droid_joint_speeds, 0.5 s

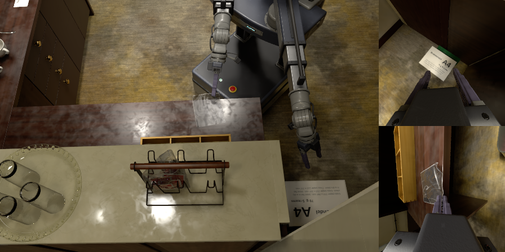R joints -39 7 7 -7 -42 96, 521 188 779, 63 40 -66, -52 -42 -75, 2. L joints 44 67 91 -21 -68 46, 460 678 730, 4 50 -87, 100 -8 0, 58. Torso joints 448. Camera 1054 691 2046, -25 -34 -91, -70 71 -7

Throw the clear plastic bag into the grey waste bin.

[0.44, -0.005, -0.005, 0.15, 0.07, -0.55, 1.00, 0.00, 0.000, 0.000, 0.00, 0.00, 0.00, 0.27, 0.000]
